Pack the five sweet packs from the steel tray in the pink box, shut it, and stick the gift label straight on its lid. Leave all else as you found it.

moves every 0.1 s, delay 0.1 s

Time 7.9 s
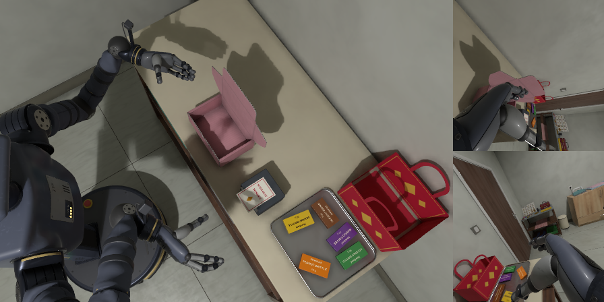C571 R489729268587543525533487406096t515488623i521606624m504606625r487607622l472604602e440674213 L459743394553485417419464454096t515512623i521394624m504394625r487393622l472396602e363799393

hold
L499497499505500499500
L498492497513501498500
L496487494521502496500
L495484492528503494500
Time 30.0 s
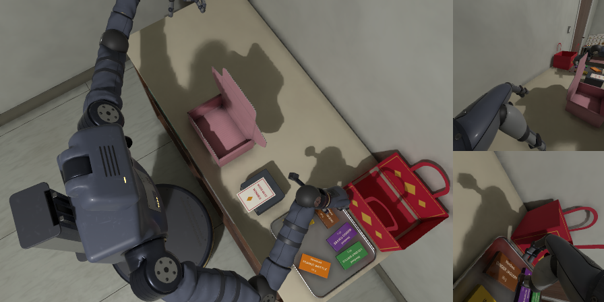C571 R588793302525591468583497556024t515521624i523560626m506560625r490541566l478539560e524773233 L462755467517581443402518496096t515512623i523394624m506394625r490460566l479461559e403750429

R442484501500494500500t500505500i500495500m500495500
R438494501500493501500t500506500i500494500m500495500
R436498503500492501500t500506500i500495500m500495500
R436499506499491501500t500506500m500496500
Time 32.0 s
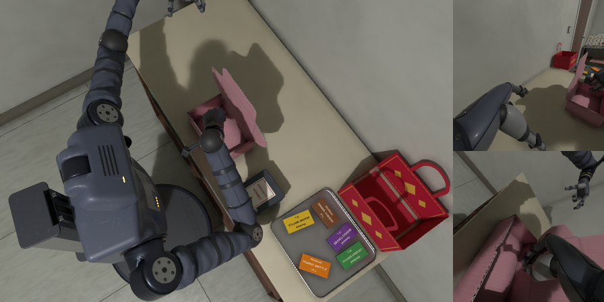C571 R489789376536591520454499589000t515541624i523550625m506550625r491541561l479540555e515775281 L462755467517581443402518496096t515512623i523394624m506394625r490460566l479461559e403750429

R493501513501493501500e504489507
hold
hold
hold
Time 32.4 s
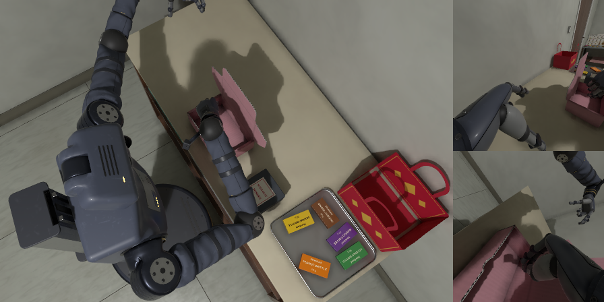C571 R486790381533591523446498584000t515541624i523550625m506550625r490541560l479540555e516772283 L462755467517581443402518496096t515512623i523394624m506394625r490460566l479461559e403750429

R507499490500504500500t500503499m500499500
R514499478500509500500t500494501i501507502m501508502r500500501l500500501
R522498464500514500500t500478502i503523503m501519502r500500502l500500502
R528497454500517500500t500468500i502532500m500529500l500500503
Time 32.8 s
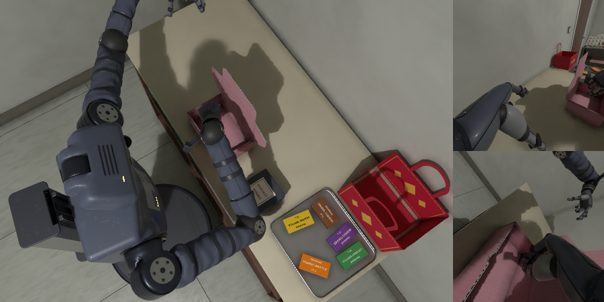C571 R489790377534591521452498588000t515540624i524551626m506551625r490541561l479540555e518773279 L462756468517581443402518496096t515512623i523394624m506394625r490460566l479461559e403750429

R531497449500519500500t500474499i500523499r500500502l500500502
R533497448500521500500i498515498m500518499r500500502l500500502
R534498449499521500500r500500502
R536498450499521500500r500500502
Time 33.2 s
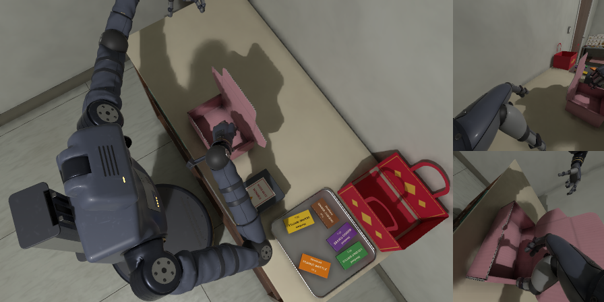C571 R505788352539591510482497598060t515509624i524584626m507583626r490541564l478540558e523776256 L462755467517581443402518496096t515512623i523394624m506394625r490460566l479461559e403750429

R539498453499522500500l501499501
R543499456499522499500r500499501
R547501460499522500500r500499501
R550501463499521500500
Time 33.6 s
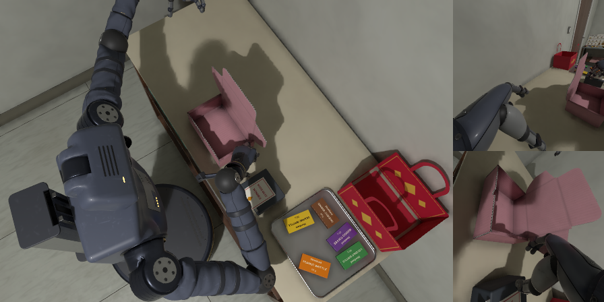C571 R522788332541591497514497599063t515507624i524586626m507586626r490540566l479539559e524776238 L462755467517581443402518496096t515512623i523394624m506394625r490460566l479461559e403750429

R553502468499521500500
R555503472500521499500
R557503474500521499500
R557503474500521500500
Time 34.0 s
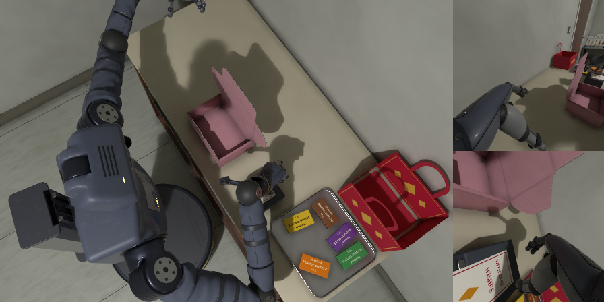C571 R546789317537591484545497589063t515507624i524586626m507586626r490540566l479539559e523773228 L462755467517581443402518496096t515512623i523394624m506394625r490460566l479461559e403750429

R557503475500520500500
R557503475499520499500
R557505475499520499500e505492500
R553510477500519499500
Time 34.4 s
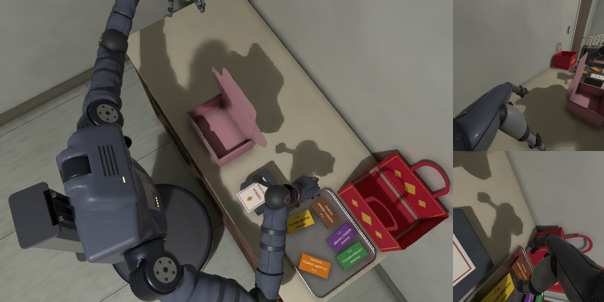C571 R571790306530591473570498571063t515507624i524586626m507586626r490540566l479539559e525771226 L462755467517581443402518496096t515512623i523394624m506394625r490460566l479461559e403750429

R541522482500515499500
R527534488500510499500
R513535494
R504527499
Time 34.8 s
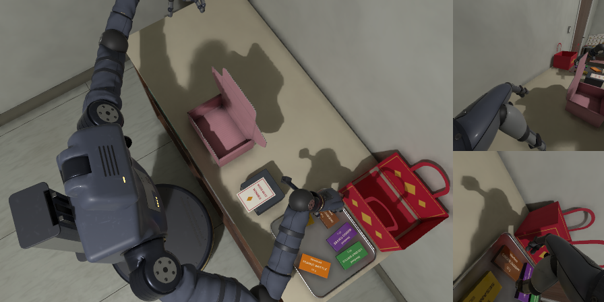C571 R587801298524591467583498556063t515508624i524586626m507586626r490540566l479539559e523773227 L462755467517581443402518496096t515512623i523394624m506394625r490460566l479461559e403750429

R499515501
R499505501500500500500
hold
hold
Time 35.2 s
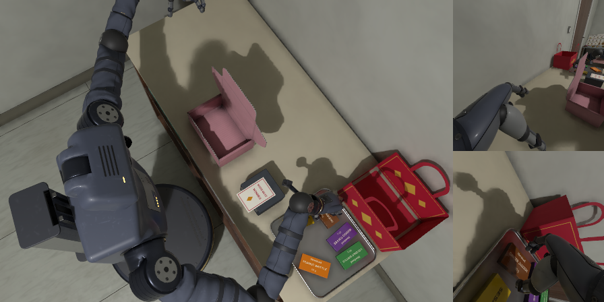C571 R587806298524591467583498556063t515508624i524586626m507586626r490540566l479539559e522775227 L462755467517581443402518496096t515512623i523394624m506394625r490460566l479461559e403750429

R499507501t500505500i500497500m500496500
R499513501t500506500i500496500m500495500
R499514501t500506500i500496500m500495500
R500511500t500505500i500495500m500495500
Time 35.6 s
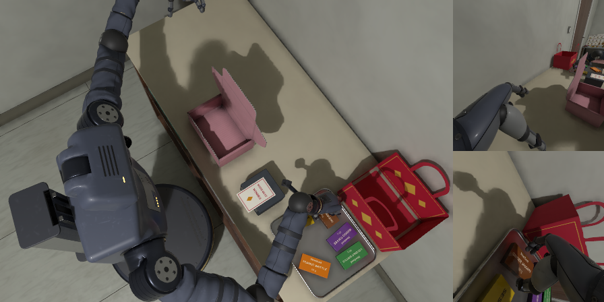C571 R587810299525591467583498556055t515512624i524583626m507582626r490540566l479539559e521776228 L462755467517581443402518496096t515512623i523394624m506394625r490460566l479461559e403750429

R500507499t500504500i500495500m500494500
Rt500504500i500495500m500498500
Rt500499500i500495499m500500499
Rt500503500i500498500m500497499
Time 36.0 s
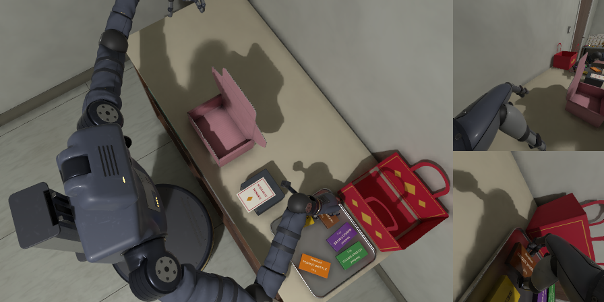C571 R587812299525591468583497556049t515515624i524579626m507579626r490540566l479539559e521777228 L462755467517581443402518496096t515512623i523394624m506394625r490460566l479461559e403750429

Rt501511499i500495500m499493499r500500498l500500498
Rt501520497i499492499m499490498r500500497
Rt502521496i499491498m499490497r500500497l501500497
R500499500t501521496i499489498m500488497r500500497
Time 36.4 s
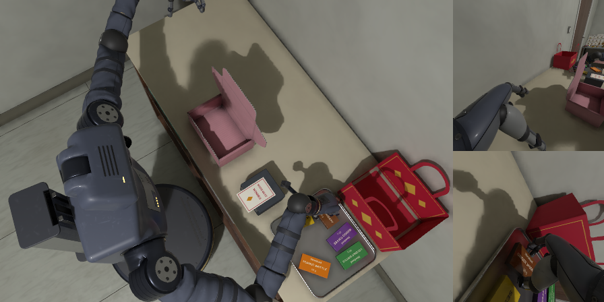C571 R587812299525591468583497556047t515516624i523578626m506578625r490540564l479539558e521777228 L462755467517581443402518496096t515512623i523394624m506394625r490460566l479461559e403750429

R500489500r500500497l501501498
R500474500r500500497l500500498
R497457500500498500500r500500497l500500498e510483498
R491448502500495500500e511479496
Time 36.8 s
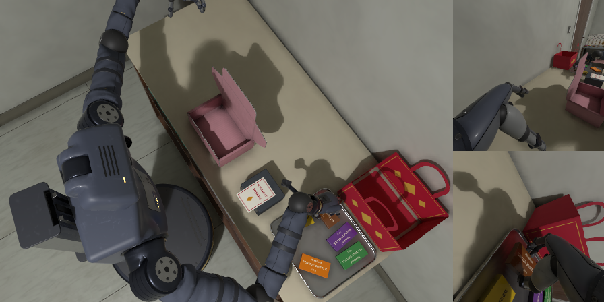C571 R587807299524591468583498556047t515516624i523578625m506578625r490540561l479540555e522775228 L462755467517581443402518496096t515512623i523394624m506394625r490460566l479461559e403750429

R474455506500487500500r500501497l500501498
R457469509500478500500
R448484511500473500500
R446495511500471501500r500501499l500501498
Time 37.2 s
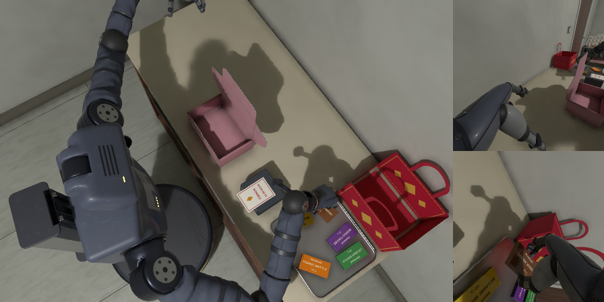C571 R573788302533591475567497574046t515516624i523578625m506578625r490541557l478541552e523769220 L462755467517581443402518496096t515512623i523394624m506394625r490460566l479461559e403750429

R445499511500470501500
R445500512500470501500
R444500516500471501500r499501499
R444500520500471501500
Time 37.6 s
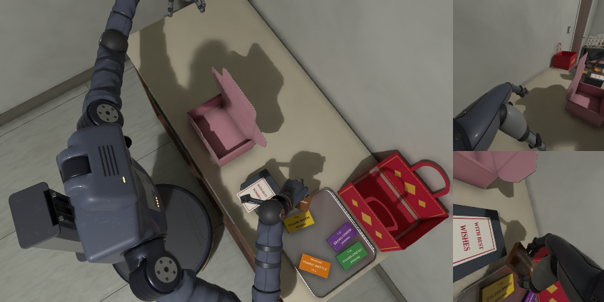C571 R550787308540591491528497596046t515516624i523578625m506578625r490541557l478541551e520769213 L462755467517581443402518496096t515512623i523394624m506394625r490460566l479461559e403750429

R445501527500472501500
R448501533500475501500
R452501540501479501500
R457502545501482501500
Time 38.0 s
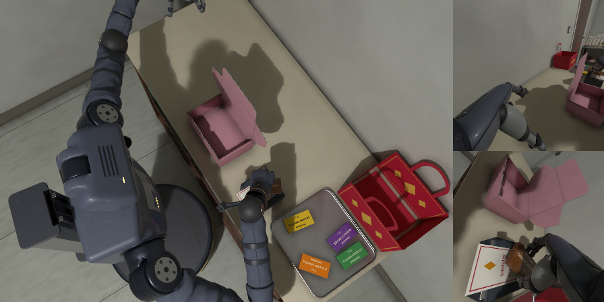C571 R526787321541591506489498599046t515516624i523577625m506578625r490542556l478541551e522772223 L462755467517581443402518496096t515512623i523394624m506394625r490460566l479461559e403750429

R462502549500486500500
R466501551500489500500
R467502552500490500500
R467502553501490500500
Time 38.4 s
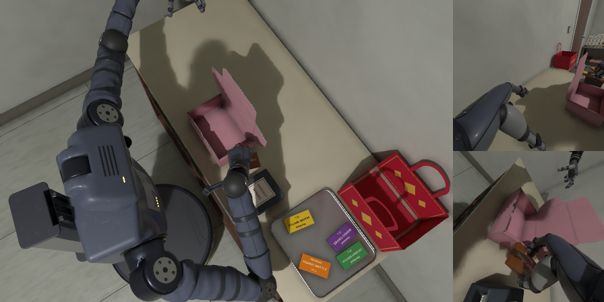C571 R510788343538591514469498595046t515516624i523577625m506578625r490542556l478541551e524776248 L462755467517581443402517496096t515512623i523394624m506394625r490460566l479461559e403750429

R467502553501490500500
R468501552501490501500
R469501551501490501500
R471502547501491500500
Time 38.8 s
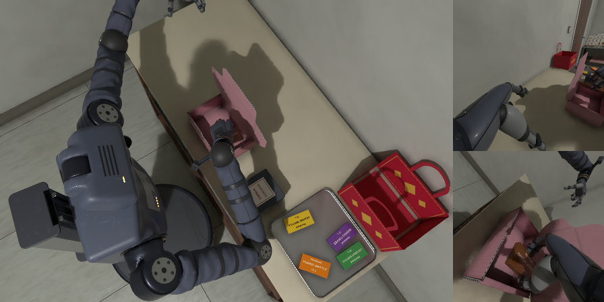C571 R496789366535591520455498589046t515516624i523577625m506578625r490542556l478541551e519775272 L462755467517581443402517496096t515512623i523394624m506394625r490460566l479461559e403750429

R477502537501493500500e490492534
R485500525501495500500e496488522
R493500512e500491510
Re501497502
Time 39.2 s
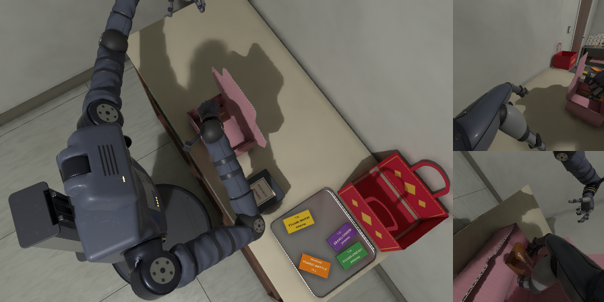C571 R487790381534591523447498585046t515516624i523577625m506578625r490542556l478541551e517771283 L462755468517581443402518496096t515512623i523394624m506394625r490460566l479461559e403750429

R500500499
hold
R501501500
R505510503
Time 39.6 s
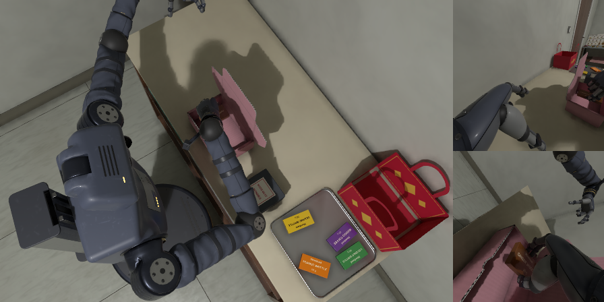C571 R487790381533591524447497585046t515516624i523577625m506578625r490542556l478541551e517771282 L462755467517581443402518496096t515512623i523394624m506394625r490460566l479461559e403750429

R508522505
R507536504
R505545502500499500500
R502540500
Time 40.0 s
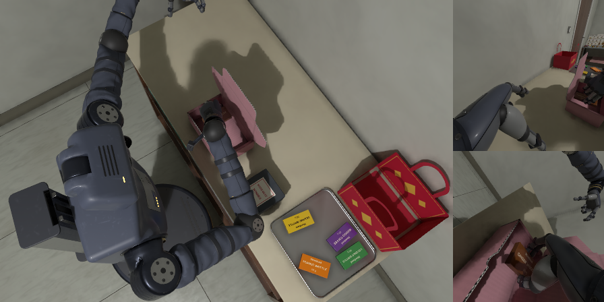C571 R489802383533591524447497585046t515516624i523577625m506578625r490542556l478541551e514777280 L462755467517581443402518496096t515512623i523394624m506394625r490460566l479461559e403750429

R501527499
R500513500
hold
hold
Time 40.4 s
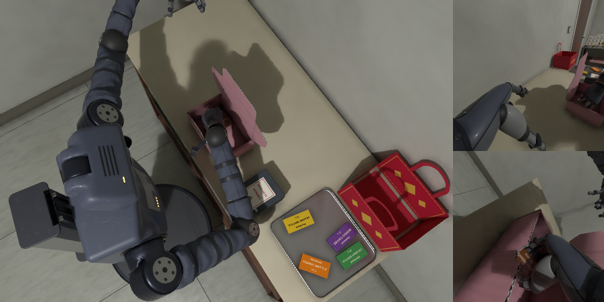C571 R490812383533591524446497584046t515516624i523577625m506578625r490542556l478541551e513780278 L462755467517581443402518496096t515512623i523394624m506394625r490460566l479461559e403750429

hold
Rt500511499i500495500m500494499
Rt501500500i500499500m500499500
Rt500499500i500501500m500501500
Rt500498500i500503500m500503500
Rt500497500i500504500m500504500
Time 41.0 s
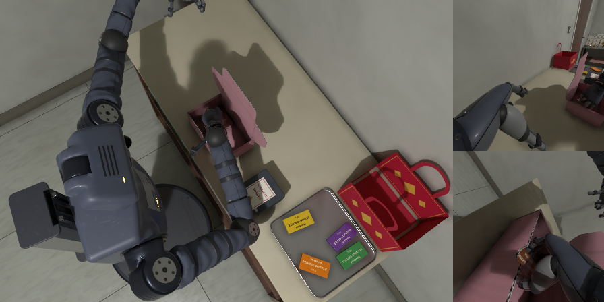C571 R490812383533591524446497584051t515513624i524579625m506579625r490542556l478541551e513780278 L462755467517581443402518496096t515512623i523394624m506394625r490460566l479461559e403750429

Rt500493500i500507500m500507500r500499502l500499501
Rt500494500r501497503l501498505
Rr500499506l500499504
Rt500499500r500500504l500499503
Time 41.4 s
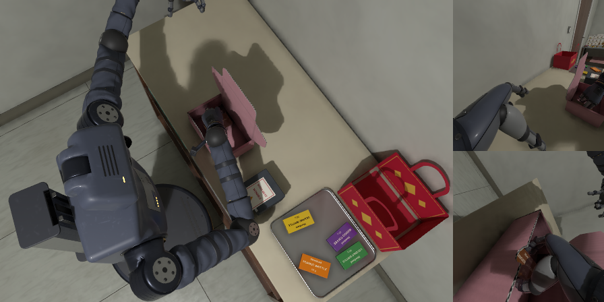C571 R490812383533591524446497584064t515507625i524586625m507586625r490540560l478540554e513780278 L462755467517581443402518496096t515512623i523394624m506394625r490460566l479461559e403750429

Rr500499503l501499504
R499493499r500500502l501499504
R499481499r500500502
R498465498r500500502
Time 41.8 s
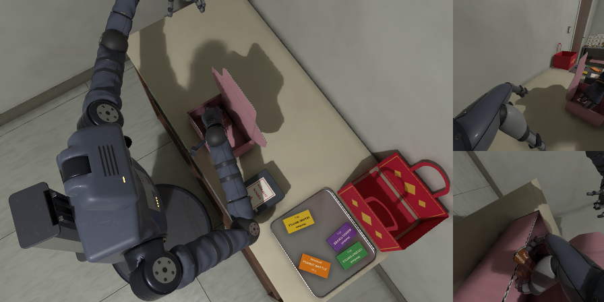C571 R489808383533591524446497584064t515507625i524586625m507586625r490540563l479539559e514779279 L462755467517581443402518496096t515512623i523394624m506394625r490460566l479461559e403750429

R498451495r500500502l500500501
R504448485500501500500
R515456470499502500500r500501501
R525468458499502501500
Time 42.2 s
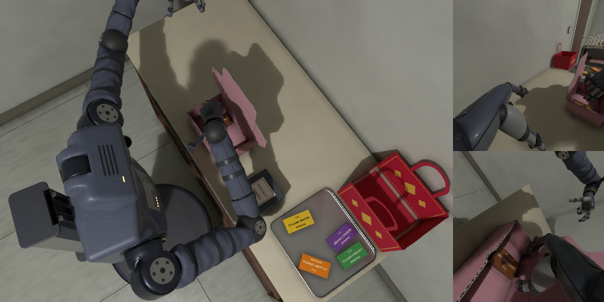C571 R492788376534591524447497585064t515507625i524586625m507586625r490540565l478539559e520771277 L462756468517580443402518496096t515512623i523394624m506394625r490460566l479461559e403750429

R531478451499502501500
R533483448499503501500
R533485448499503501500
R533485448499503501500
